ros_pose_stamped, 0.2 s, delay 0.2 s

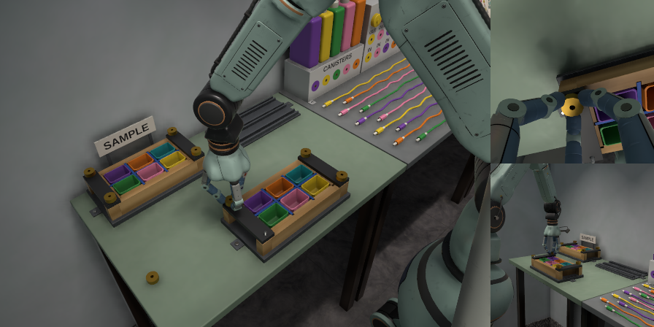R 398 198 860, 0 -1 -100, -73 -68 0, 19, tips 0 -18 146, 16 7 147, -13 10 146. Base. Camera -93 534 1496, 59 -46 -67, -65 -76 -5
pose: {position: {x: 0.3977, y: 0.1984, z: 0.8603}, orientation: {x: 0.916, y: -0.400, z: 0.001, w: 0.003}}
gripper: {position: 0.0187}
thumb: {thumb_x: 0.0000, thumb_y: -0.0176, thumb_z: 0.1459}
index: {index_x: 0.0164, index_y: 0.0066, index_z: 0.1467}
middle: {middle_x: -0.0135, middle_y: 0.0100, middle_z: 0.1462}
base: {forward: 0.0000, left: 0.0000, turn_left: 0.000}

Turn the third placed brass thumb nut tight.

pose: {position: {x: 0.3973, y: 0.1981, z: 0.8619}, orientation: {x: 0.916, y: -0.402, z: 0.001, w: 0.003}}
gripper: {position: 0.0339}
thumb: {thumb_x: 0.0000, thumb_y: -0.0266, thumb_z: 0.1464}
index: {index_x: 0.0243, index_y: 0.0117, index_z: 0.1472}
middle: {middle_x: -0.0225, middle_y: 0.0142, middle_z: 0.1467}
